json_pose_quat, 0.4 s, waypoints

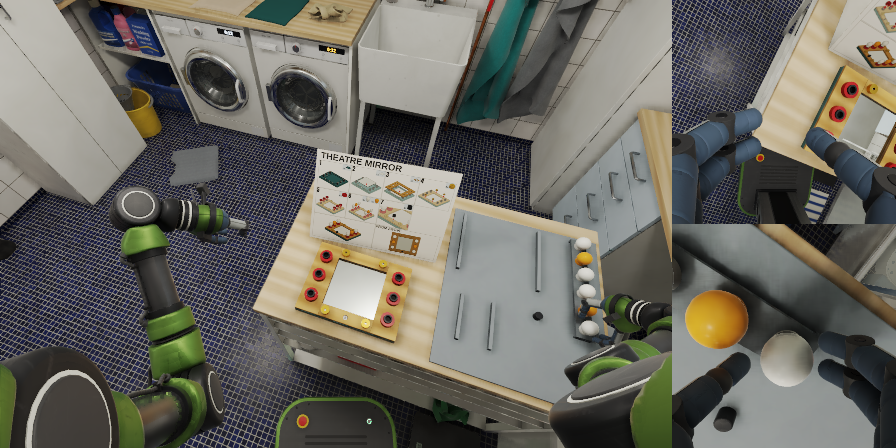R 354 -697 58, 0 0 -100, -94 -34 0, 50, tips 0 -34 145, 12 33 147, -12 33 147. L 510 248 287, 28 -19 -94, 5 -98 21, 32, tips 0 25 146, 12 -24 147, -12 -24 146. Base. Head 0 57. Camera 103 -2 967, 54 0 -84, 0 -100 0
{"right": {"position": [0.354, -0.697, 0.058], "rotation": [0.000, -0.819, 0.574, 0.001], "gripper": 0.050, "thumb": [0.000, -0.034, 0.145], "index": [0.012, 0.033, 0.147], "middle": [-0.012, 0.033, 0.147]}, "left": {"position": [0.510, 0.248, 0.287], "rotation": [0.101, 0.984, 0.041, 0.140], "gripper": 0.032, "thumb": [0.000, 0.025, 0.146], "index": [0.012, -0.024, 0.147], "middle": [-0.012, -0.024, 0.146]}, "base": [0.000, 0.000, 0.000], "head": [0.001, 1.000]}

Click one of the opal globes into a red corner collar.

{"right": {"position": [0.353, -0.696, 0.058], "rotation": [0.000, -0.819, 0.574, 0.000], "gripper": 0.035, "thumb": [0.000, -0.025, 0.145], "index": [0.012, 0.023, 0.147], "middle": [-0.012, 0.028, 0.147]}, "left": {"rotation": [0.102, 0.984, 0.041, 0.140]}}
